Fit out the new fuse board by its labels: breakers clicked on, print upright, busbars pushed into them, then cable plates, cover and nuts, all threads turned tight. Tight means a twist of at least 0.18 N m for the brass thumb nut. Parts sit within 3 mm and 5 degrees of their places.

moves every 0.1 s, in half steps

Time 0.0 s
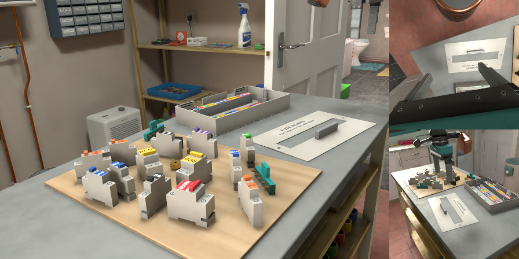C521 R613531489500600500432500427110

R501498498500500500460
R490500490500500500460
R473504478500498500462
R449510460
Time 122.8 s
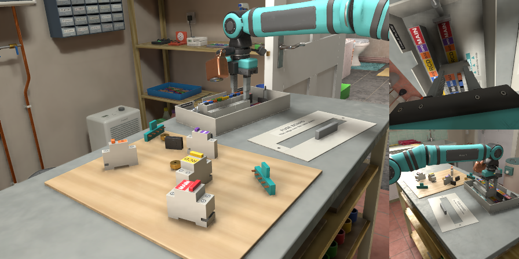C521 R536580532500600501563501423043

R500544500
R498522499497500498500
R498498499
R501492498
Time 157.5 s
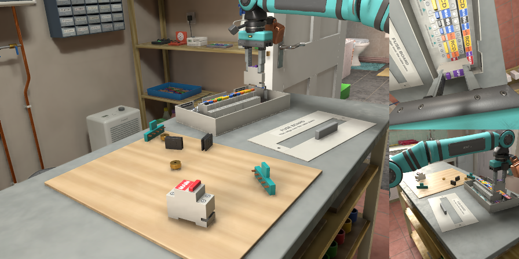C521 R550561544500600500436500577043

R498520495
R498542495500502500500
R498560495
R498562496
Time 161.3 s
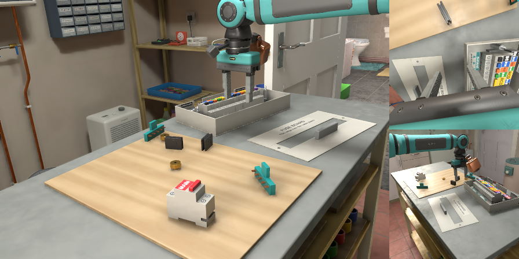C521 R528568479500600500425500567062

R462498375498492499500
R461496377497492501500
R461496377499492502500
R461496377499492502500
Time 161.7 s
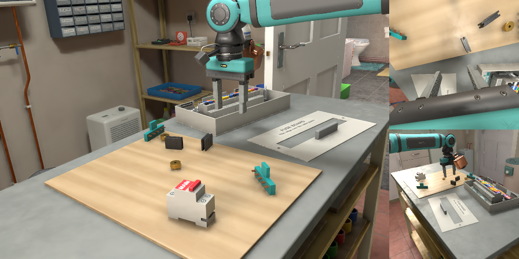C521 R520568456500600500422500563062

R462496375499492502500
R461498377497490501500
R461498377497490501500
R461498377500492500500
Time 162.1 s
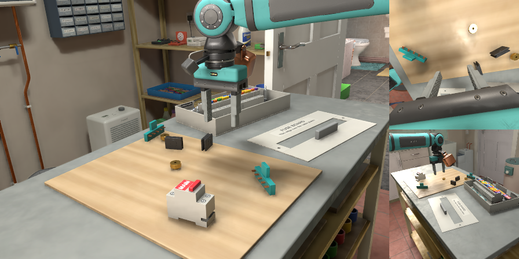C521 R513568434500600500419500558062

R461496377500492500500
R461496377499492502500
R460498379497492501500
R461498377497492501500
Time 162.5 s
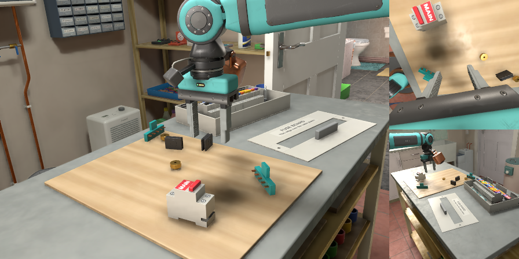C521 R505568411500600500416500554062

R461498377498492499500
R461498377499490502500
R465502391499492502500
R474510412499494502500
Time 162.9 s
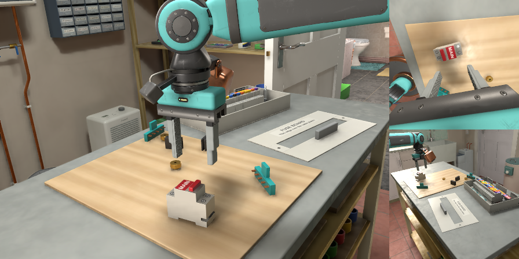C521 R497568389500600500413500549062

R484514443
R494516474
R499510493
hold
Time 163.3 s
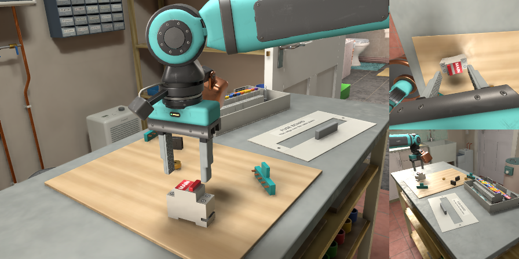C521 R495571382500600500412500548062

hold
hold
R503498499500498500500
hold
R504510500
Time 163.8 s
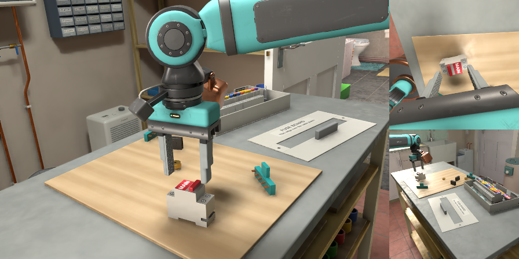C521 R495572381500600500412500547062

R505530503
R507544504
R503542502
R504528500
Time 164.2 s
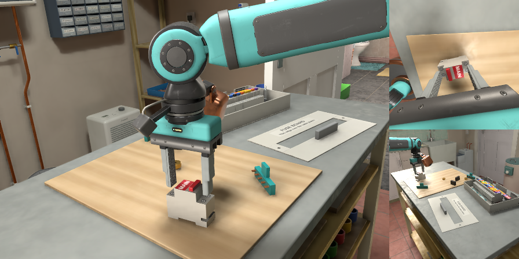C521 R495578382500600500412500547062

hold
hold
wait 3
R503498502
hold
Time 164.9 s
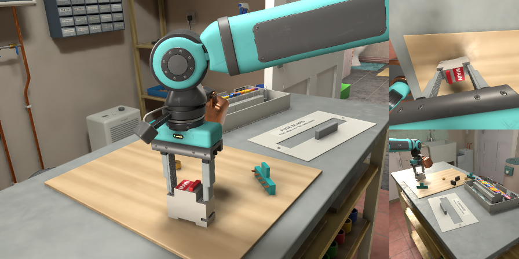C521 R496580382500600500412500547062

R505496503
hold
hold
hold
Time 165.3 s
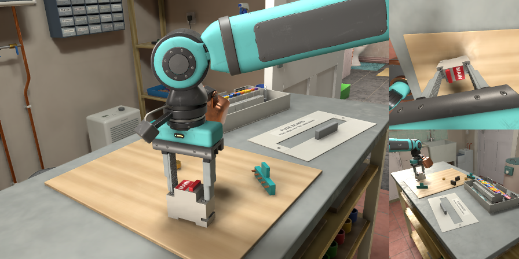C521 R496580382500600500412500547062

R503498499500500500460
R503498499500500500460
R503498499500500500460
R502498501500500500490
R502494501500500500490
